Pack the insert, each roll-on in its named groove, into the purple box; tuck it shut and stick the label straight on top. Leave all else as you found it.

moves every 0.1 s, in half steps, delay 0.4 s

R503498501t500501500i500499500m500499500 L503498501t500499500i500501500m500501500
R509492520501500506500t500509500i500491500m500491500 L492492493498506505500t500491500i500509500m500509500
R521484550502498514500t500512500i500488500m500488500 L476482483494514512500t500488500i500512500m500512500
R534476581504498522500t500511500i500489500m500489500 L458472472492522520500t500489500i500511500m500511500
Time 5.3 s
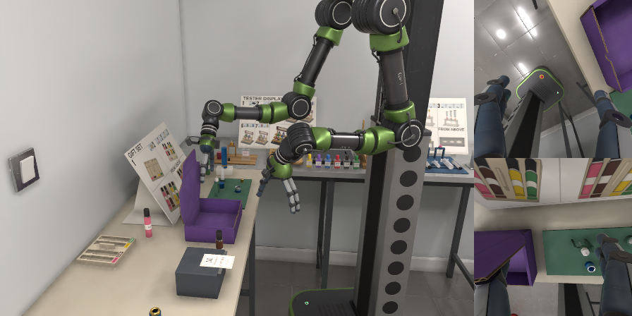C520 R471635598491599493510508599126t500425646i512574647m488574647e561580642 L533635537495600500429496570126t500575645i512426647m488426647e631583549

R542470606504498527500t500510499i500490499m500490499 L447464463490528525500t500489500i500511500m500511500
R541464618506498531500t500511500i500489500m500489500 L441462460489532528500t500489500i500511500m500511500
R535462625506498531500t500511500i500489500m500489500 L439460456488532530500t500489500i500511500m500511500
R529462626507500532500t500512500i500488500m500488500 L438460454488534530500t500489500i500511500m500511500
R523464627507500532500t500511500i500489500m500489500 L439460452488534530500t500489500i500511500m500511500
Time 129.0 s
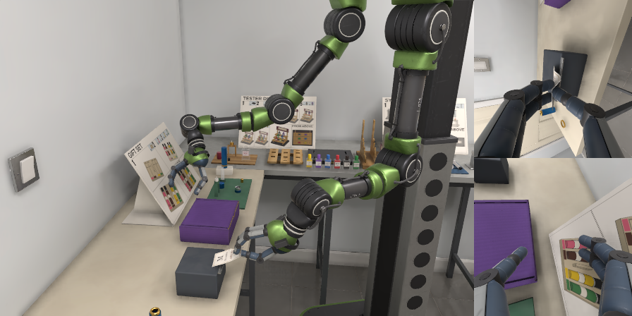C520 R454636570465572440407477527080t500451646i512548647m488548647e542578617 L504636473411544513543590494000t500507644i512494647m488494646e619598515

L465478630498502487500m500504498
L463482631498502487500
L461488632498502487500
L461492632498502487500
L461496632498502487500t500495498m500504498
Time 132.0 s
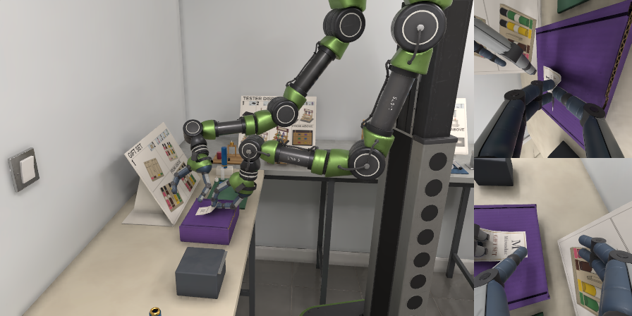C520 R459641559465572440406477527080t500451646i512548647m488548647e546581613 L484645549427567513564575483000t500507645i512494647m488494647e597595521

R514526502
R511524504500500500500
Rt500495500
Rt500493500
R504518505t500492500
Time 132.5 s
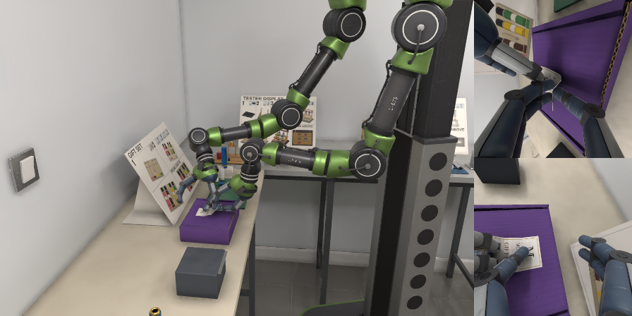C520 R463646555465572440406476526076t500455645i512548647m488548647e548582612 L485646549427567513565575483000t500507645i512494647m488494647e597595521

Rt500491500
Rt500490500
Rt500489500
Rt500489500 L502498499t500497499i500503499
Rt500488500 L502496499t500499500i500501500m500501500
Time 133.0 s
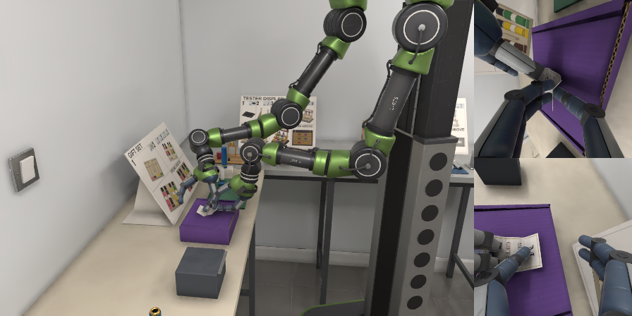C520 R463646555466571439406478527075t500456645i512548647m488548647e548582612 L485646549427567513565575483000t500507645i512494647m488494647e597595521

Rt500487500 L504494498t500501500i500499500m500499500
Rt500487500 Lt500502500i500498500m500498500
Rt500486500 L506496499t500504500i500496500m500496500
Lt500504500i500495500m500495500
Rt500486500 L506498499t500506500i500494500m500493500
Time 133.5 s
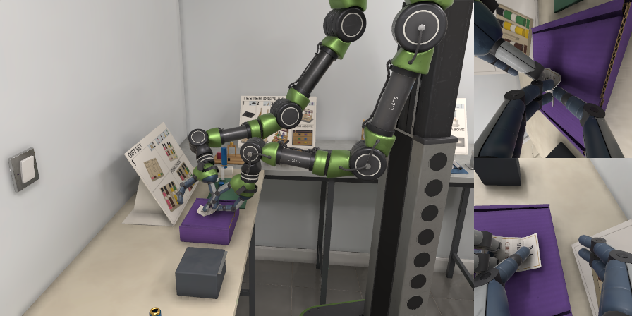C520 R463646555466571439406478527076t500454645i512548647m488548647e548582612 L485645549427567513565575483000t500508645i512494647m488494647e597595521

Rt500486499 L508498498t500505499m500495500
Rt500486499 Lt500505499i500497500
L506498499
L504498498
L505498497
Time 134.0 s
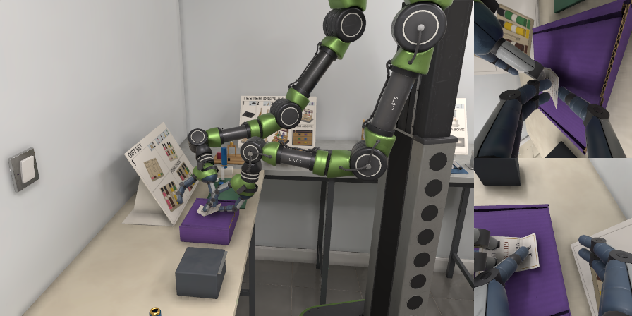C520 R463646555466571439406478527079t500451646i512548647m488548647e548582612 L485645549427567513564575483011t500515646i512488647m488487647e598595520

hold
Rt500490499 L508498498t500499500
Rt500491499 Lt500498500
L508496498
Lt500498500
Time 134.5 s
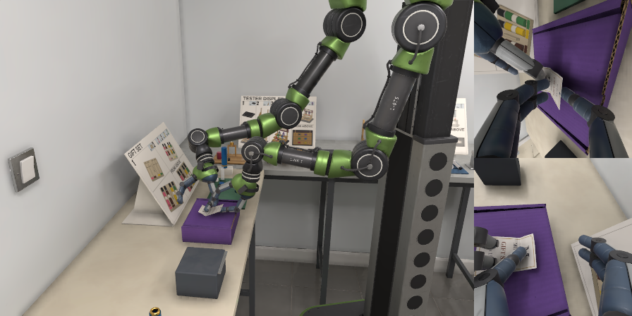C520 R463646556466571439406478527082t500449646i512548647m488548647e547581612 L486645549426566513564575483015t500519645i512486647m488486647e599595520

Rt500492499 L508498498
L508498498
L508498498t500498499
Rt500493500 L510498497
L510498497
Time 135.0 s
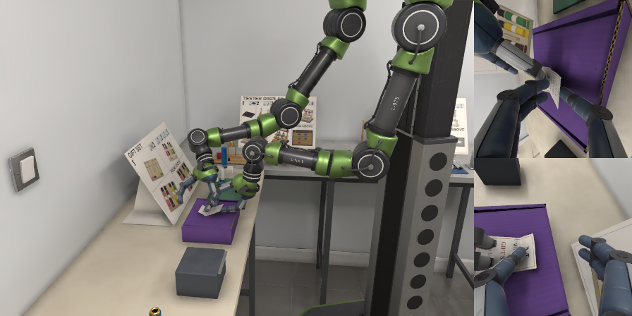C520 R463646555466571439406479527082t500449645i512548647m488548647e547581612 L487645549426566513564575483014t500517646i512486647m488486647e599596520

L513498498
Rt500494501
hold
Rt500496501
hold
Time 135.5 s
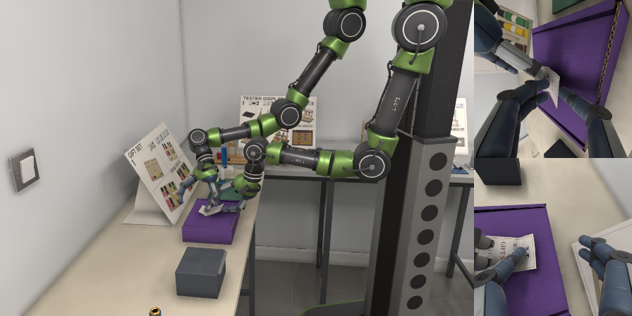C520 R463646555466571439406479527082t500449645i512548647m488548647e548581612 L487644549426566513564575483013t500516646i512486647m488486647e600596520

hold
Rt500496500
Lt500500501
hold
Rt500497500 L497502499
